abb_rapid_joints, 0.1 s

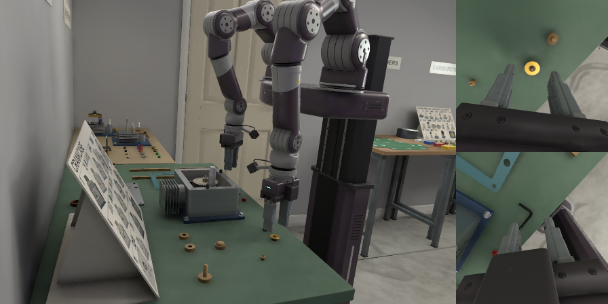R joints -12 43 55 108 0 -26 54, 229 -154 81, -1 0 -100, -68 -74 1, 38. L joints 22 35 76 79 1 -10 88, 258 271 47, 0 0 -100, -93 -38 0, 50. Torso joints 899. Base. Camera 699 1017 426, -35 -91 -23, -94 34 8
T_ROB_R: MoveAbsJ [-11.9,43.1,54.7,108.5,0.2,-26.0,54.4], vmax, fine, tool0;
T_ROB_R: g_MoveTo 37.8;
T_ROB_L: MoveAbsJ [22.5,35.2,75.9,79.1,1.1,-10.2,88.5], vmax, fine, tool0;
T_ROB_L: g_MoveTo 49.7;
Set_torso [899.5];
Set_base [0.0,0.0,0.0];

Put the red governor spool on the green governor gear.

T_ROB_R: MoveAbsJ [-26.4,45.0,53.0,105.4,-0.3,-23.1,69.4], vmax, fine, tool0;
T_ROB_L: MoveAbsJ [22.5,35.2,75.9,79.1,0.9,-10.2,88.6], vmax, fine, tool0;
Set_base [-0.1,-0.1,0.0];
